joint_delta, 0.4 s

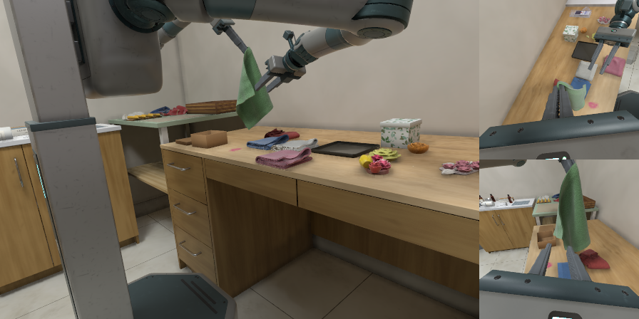R joints 71 53 -83 118 114 -28 -31, 547 -36 968, 12 91 -40, 96 -20 -17, 40. L joints 97 48 -74 118 88 -74 12, 613 127 1127, 42 -43 -80, -84 -52 -16, 3. Torso joints 667. Base. Camera -209 -832 962, 59 77 -23, 78 -62 -9

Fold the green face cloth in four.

R473475556438612403407500 L475499521437588511296501 B500500500
